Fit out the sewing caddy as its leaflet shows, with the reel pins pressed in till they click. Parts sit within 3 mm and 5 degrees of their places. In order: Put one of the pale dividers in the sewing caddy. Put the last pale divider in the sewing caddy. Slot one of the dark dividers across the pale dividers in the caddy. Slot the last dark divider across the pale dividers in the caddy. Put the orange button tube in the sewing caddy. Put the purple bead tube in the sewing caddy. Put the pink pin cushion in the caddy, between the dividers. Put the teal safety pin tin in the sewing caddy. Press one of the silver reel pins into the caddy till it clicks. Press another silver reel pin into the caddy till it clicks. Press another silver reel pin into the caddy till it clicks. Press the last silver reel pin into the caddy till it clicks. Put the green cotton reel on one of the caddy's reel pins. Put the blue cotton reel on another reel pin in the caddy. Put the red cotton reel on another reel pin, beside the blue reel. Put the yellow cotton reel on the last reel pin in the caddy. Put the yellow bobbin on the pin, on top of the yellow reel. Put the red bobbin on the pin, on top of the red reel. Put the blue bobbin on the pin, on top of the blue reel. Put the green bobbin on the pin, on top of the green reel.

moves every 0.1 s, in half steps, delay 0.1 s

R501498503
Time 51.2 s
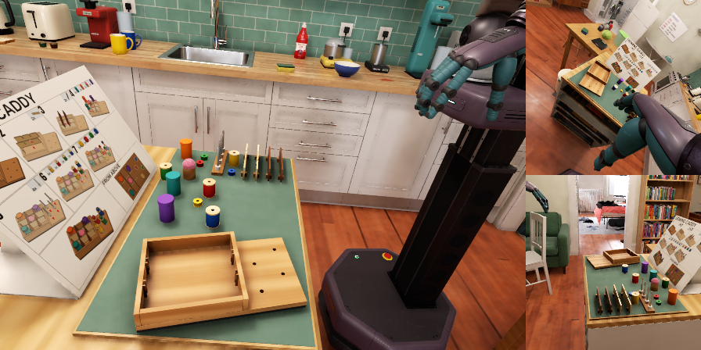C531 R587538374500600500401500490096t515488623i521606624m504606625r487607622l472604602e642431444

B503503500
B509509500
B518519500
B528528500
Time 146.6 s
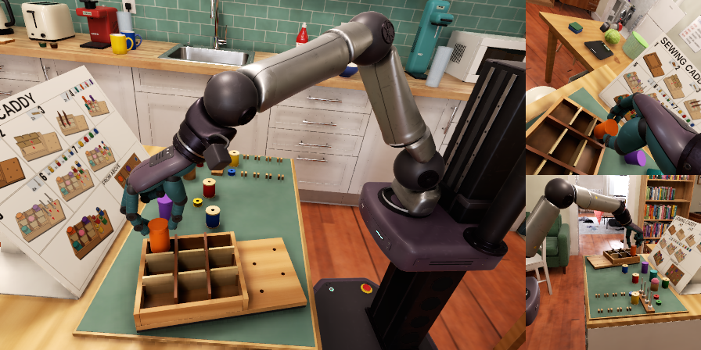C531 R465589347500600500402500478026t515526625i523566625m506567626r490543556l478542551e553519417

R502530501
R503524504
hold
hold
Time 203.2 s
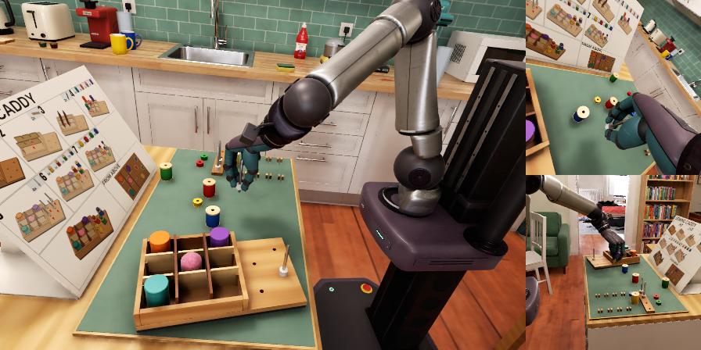C531 R497590384499600502427498568006t515535625i524557625m506556626r490543556l478542551e577506429

R537522370500548500500e394552414
R536520377500546500500e409554406
R533520386502542501500e424554405
R528522404500538500500e440552413
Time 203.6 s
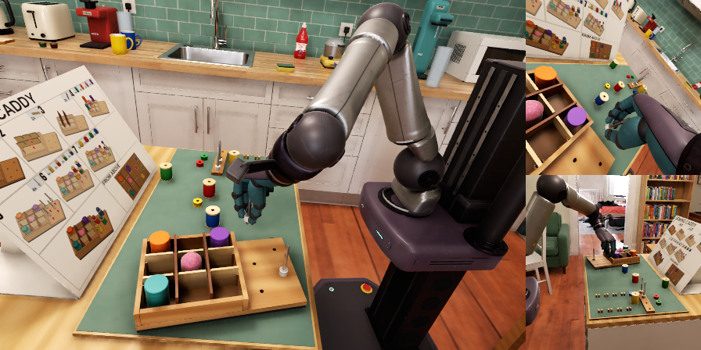C531 R502594363499600502448498585006t515535625i524557625m506556626r490543556l478542551e560514416

R524526422500532500500
R518530446500526500500e474532438
R512532468500518500500e491518450
R508524486t501513496i498495498
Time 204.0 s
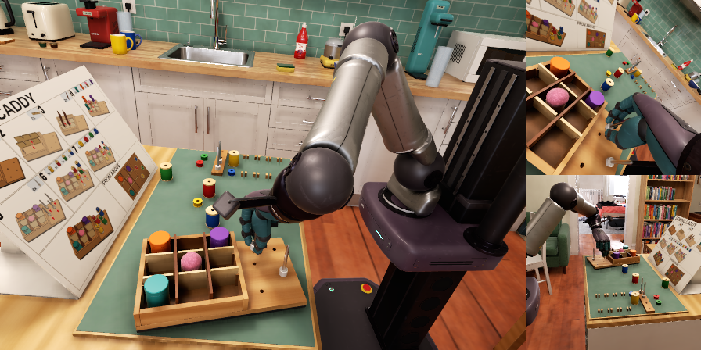C531 R506598350499600503464497593006t515535625i524557625m506556626r490543556l478542551e551522403

hold
hold
R502498501t500511497i499495499
Rt500509498i499496499m500494498
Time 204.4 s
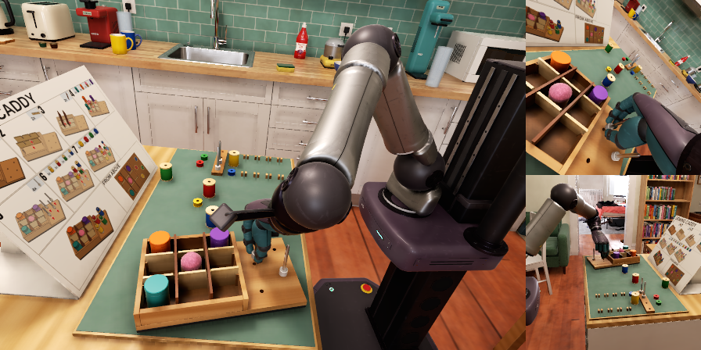C531 R506601349499600503467497594006t515535625i523558625m506556626r490543556l478542551e551523399

Rt500509497
hold
hold
R500498504
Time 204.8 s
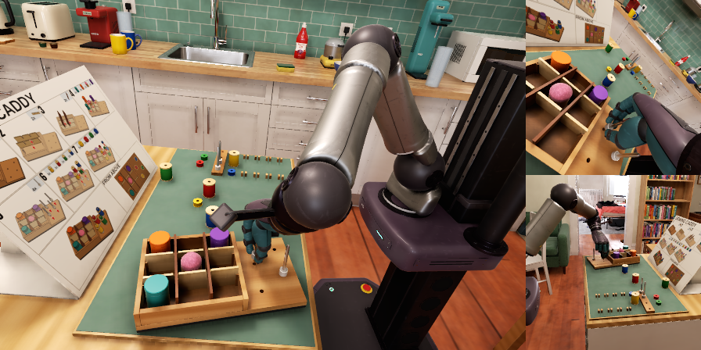C531 R506601349499600503466497594007t515535625i523558625m507556627r490543556l478542551e551523399

hold
hold
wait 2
R504504502499502502500
R504510502
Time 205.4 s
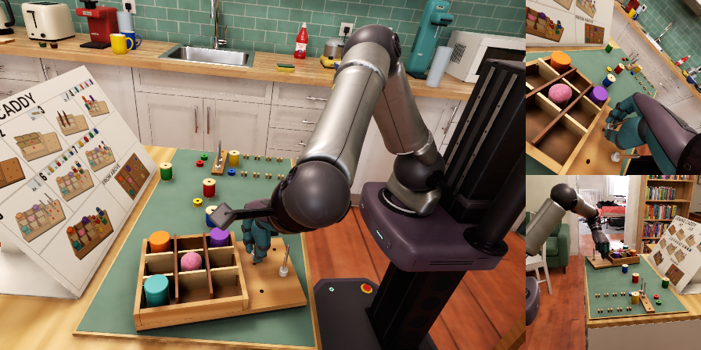C531 R506601349499600503466497594007t515535625i523558625m507556627r490543556l478542551e551522399

R504514502
R501516503
R501514503
R501512503
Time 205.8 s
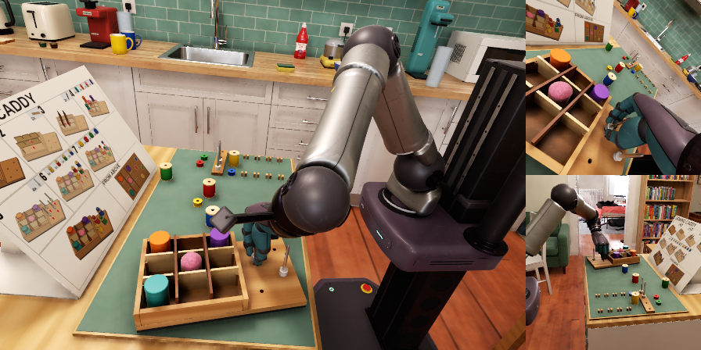C531 R506603349499600502467497594007t515535625i523558625m507556627r490543556l478542551e551523399

R501510503
Rt500511497i499495498m500494497
Rt501512496m499493496
Rt501513496
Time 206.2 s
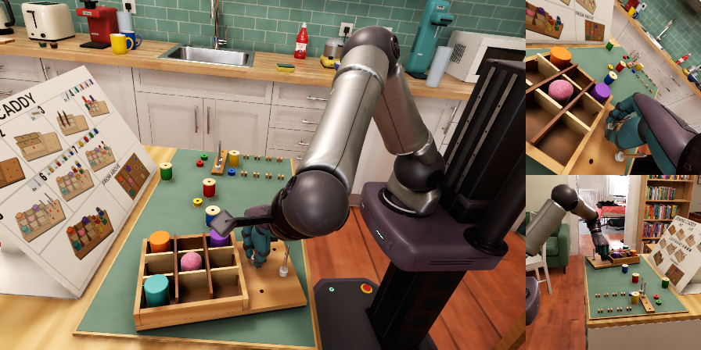C531 R506604349499600502467497594007t515535625i523557625m507556626r490543556l478542551e551523399

hold
hold
R503508504t501519493i499492497m500491496
R503514504t502522492i498490496m500490495
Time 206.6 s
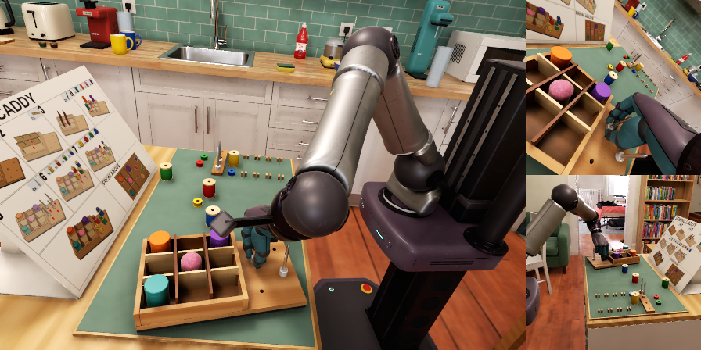C531 R506604349499600502467497594006t515535624i523557625m506555626r490543556l478542551e551523399

R501518503m500489495
R501522503t502522492
R501522503
R501518503
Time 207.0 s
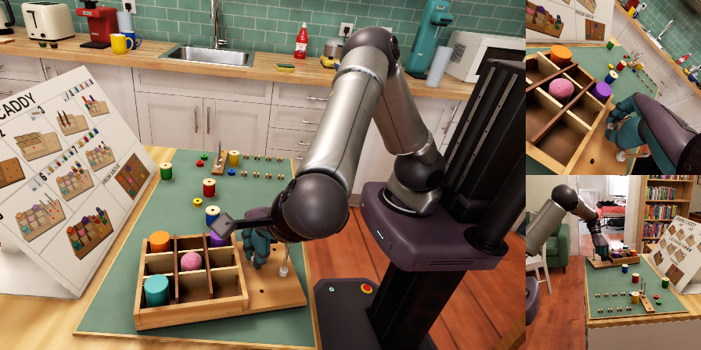C531 R506605349498600502467497594006t515535624i523557625m507555625r490543556l478542551e550524399

R501512503
R501504503i499491497
hold
hold
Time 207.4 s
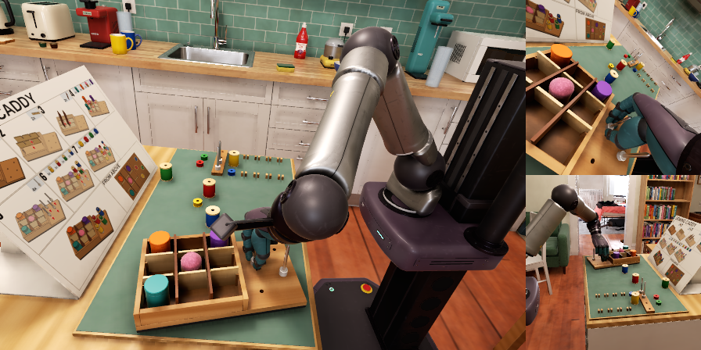C531 R506605349498600502467498594006t515536624i524557625m507556626r490543556l478542551e550524399

hold
R501498503
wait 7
Rt501516495i498493498m499491496
Rt500505499i499498499m500497499
Rt500499500i500501500m500501500
Rt500497500i500504500m500504500
hold
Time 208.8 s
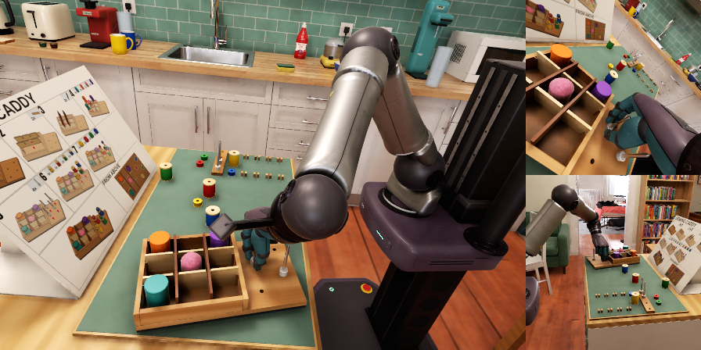C531 R506605349499600502467497594009t515534625i524558625m507557626r490543556l478542551e551523398

hold
Ri500499500
Rt500499500
R504496502
R501482503496500498500
R499472502495500497500m500501500
